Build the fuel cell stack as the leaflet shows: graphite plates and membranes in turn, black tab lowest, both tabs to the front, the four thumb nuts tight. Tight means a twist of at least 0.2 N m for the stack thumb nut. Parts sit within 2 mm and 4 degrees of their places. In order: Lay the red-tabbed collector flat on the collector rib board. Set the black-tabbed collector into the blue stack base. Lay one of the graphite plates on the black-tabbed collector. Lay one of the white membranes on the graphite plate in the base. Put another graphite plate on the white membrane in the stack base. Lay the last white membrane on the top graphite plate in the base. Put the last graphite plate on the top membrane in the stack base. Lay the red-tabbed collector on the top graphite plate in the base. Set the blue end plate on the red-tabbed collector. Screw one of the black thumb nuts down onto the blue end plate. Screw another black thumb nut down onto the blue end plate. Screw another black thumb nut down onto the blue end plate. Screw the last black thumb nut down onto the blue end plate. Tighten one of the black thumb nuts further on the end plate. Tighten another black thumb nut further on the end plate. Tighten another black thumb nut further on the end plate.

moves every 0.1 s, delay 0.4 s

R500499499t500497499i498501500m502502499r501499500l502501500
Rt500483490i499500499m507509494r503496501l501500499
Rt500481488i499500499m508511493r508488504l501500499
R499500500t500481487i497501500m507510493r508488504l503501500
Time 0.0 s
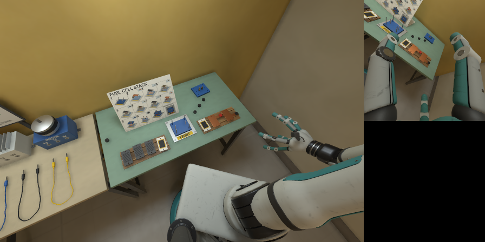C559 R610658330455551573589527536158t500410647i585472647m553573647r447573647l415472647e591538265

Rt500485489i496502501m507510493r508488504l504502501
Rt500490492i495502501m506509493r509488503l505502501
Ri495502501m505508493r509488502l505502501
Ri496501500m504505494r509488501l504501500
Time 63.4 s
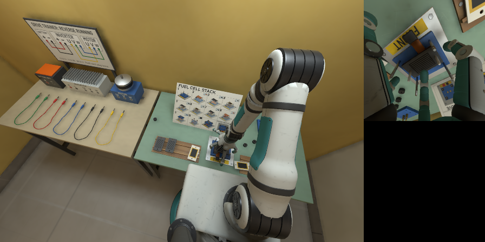C559 R565721336502600509520491598144t500381627i569478647m569595629r502496636l431478647e562558316

hold
hold
hold
R501495500495500500500
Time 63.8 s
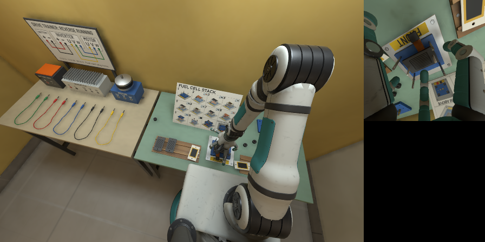C559 R563718336501600508510492599144t500381627i569478647m569595629r502496636l431478647e561555313

R500491500491500501500
R499488500494497501500
R496487498498492500500
R490487496500483500500
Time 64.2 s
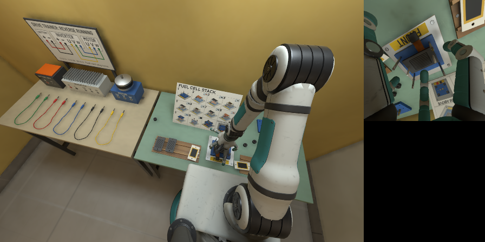C559 R563717336501600508510492599144t500381627i569478647m569595629r502496636l431478647e561555313

R482489496500476500500
R471493496500472500500
R462497495500471500500
R456500493500471500500
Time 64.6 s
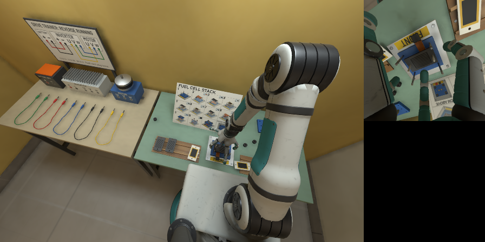C559 R562713336500600500504500600144t500381627i569478647m569595629r502496636l431478647e559552310

R454500493500471500500
R453500493499471501500
R455499493499471501500
R460499494500471501500
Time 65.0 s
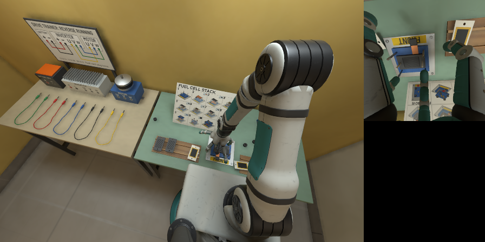C559 R550710334501600500466500594144t500381627i569478647m569595629r502496636l431478647e551549308

R467499494500472501500
R478500495500475501500
R487500497500479501500
R494501499500487501500
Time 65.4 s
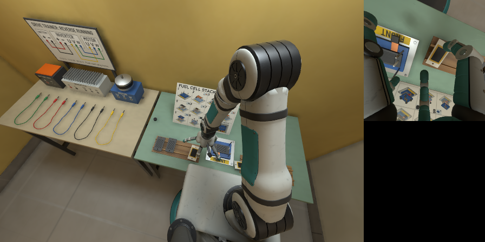C559 R530710332501600500429501570144t500381627i569478647m569595629r502496636l431478647e537549306

R498501499
R500501499500499500500
hold
hold
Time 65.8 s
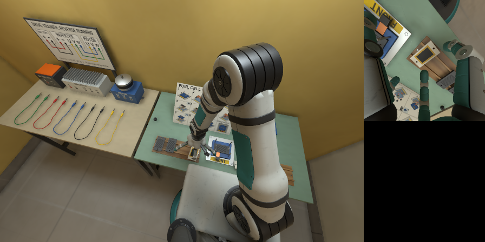C559 R520710330501600500409501542144t500381627i569478647m569595629r502496636l431478647e531550304

hold
R501501499
R501508499e500509500
R501516499e500518499
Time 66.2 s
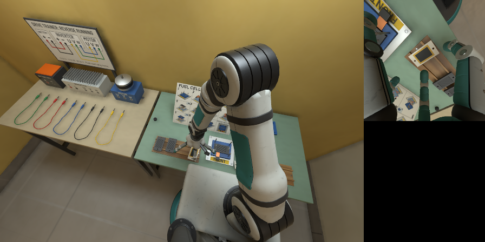C559 R519711330501600500406501534144t500381627i569478647m569595629r502496636l431478647e530551305

R501522498e499523500
R501523499e498524502
R501522499e499522501
R501516499e501518497
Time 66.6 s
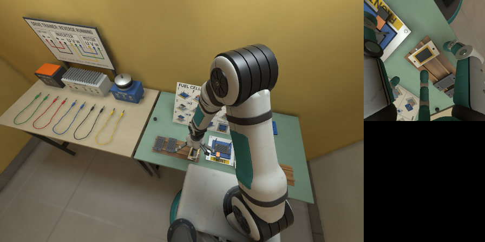C559 R519712331501600500406501535144t500381627i569478647m569595629r502496636l431478647e530550305

hold
hold
hold
hold
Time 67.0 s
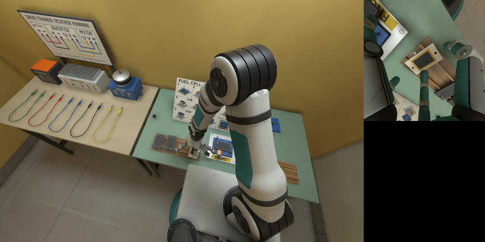C559 R519712330501600500406501535144t500381627i569478647m569595629r502496636l431478647e530550305

R500500499
hold
R501500499
hold
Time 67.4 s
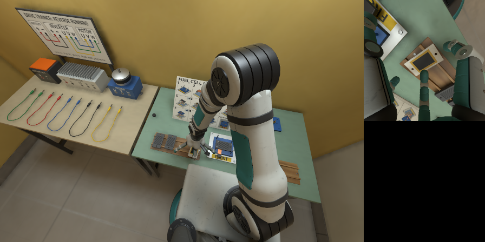C559 R519711330501600500406501535144t500381627i569478647m569595629r502496636l431478647e530550305

R501502499
R501504499
hold
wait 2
R500500498
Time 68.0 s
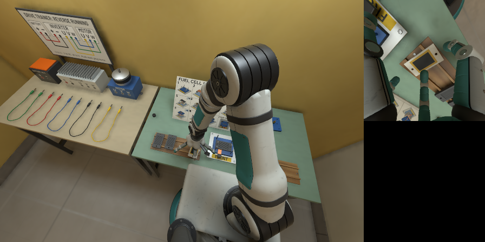C559 R519712330501600500406501535144t500381627i569478647m569595629r502496636l431478647e530551305

hold
hold
R501499499
hold
R501500499
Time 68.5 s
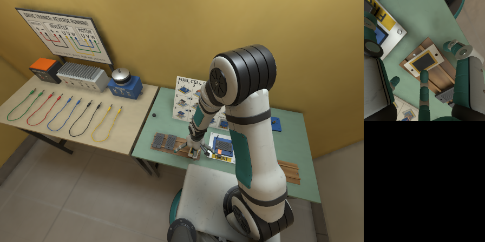C559 R519713330501600500406501535144t500381627i569478647m569595629r502496636l431478647e529552306

R501507499
R501516499
R501519499
R501517500
R501510499
hold
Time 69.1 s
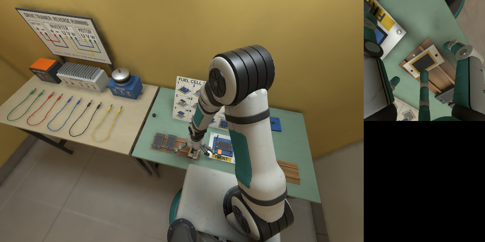C559 R519714330501600500406501535144t500381627i569478647m569595629r502496636l431478647e529553307

R501499499
hold
Ri492502500l508502500
Ri487504501l513504501
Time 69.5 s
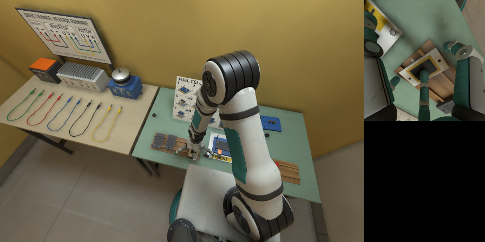C559 R519721330501600500406501535144t500381627i569478647m569595629r502496636l431478647e527559312

Ri487504501l513504501
Ri487504500l513504500
Ri489503499l511503499
Ri487503499l513504499
Ri487502499l513503499
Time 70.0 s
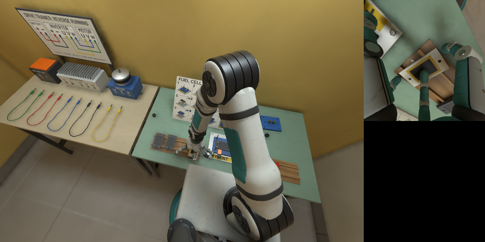C559 R519721330501600500406501535144t500381627i562480647m569595629r502496636l438480647e527559312

Rl513502499
Rl513500499
hold
Ri487502499
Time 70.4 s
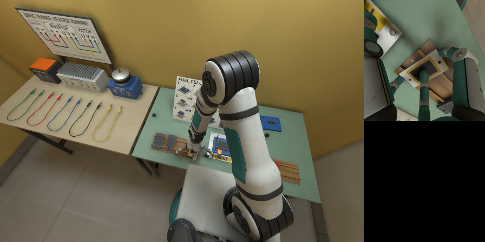C559 R519721330501600500406501535144t500381627i556483647m569595629r502496636l444483647e527559312

hold
hold
R501495499500501500500
R501488499500503500500
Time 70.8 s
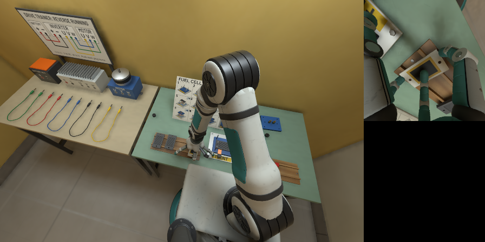C559 R519721330501600500406501535144t500381627i556483647m569595629r502496636l444484647e527559312

R504475499500508500500
R509464499500515500500
R516462501500521500500
R524467502500524500500
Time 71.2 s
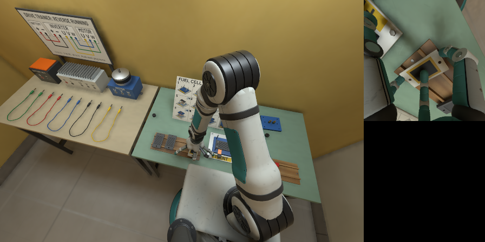C559 R519721330501600500406501535144t500381627i556484647m569595629r502496636l445483647e527558311

R531479503500526500500
R535490503500526500500
R537497504500526500500
R538499504500526499500
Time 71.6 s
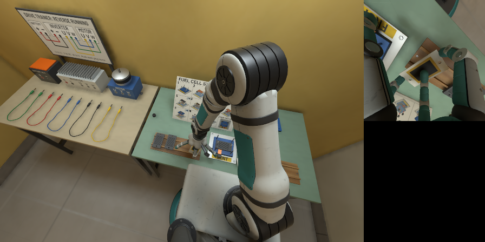C559 R523708331500600500416500554144t500381627i556484647m569595629r502496636l445483647e533548303

R538499504500526499500
R538499503500525500500
R538499503501525500500
R537499503501526499500
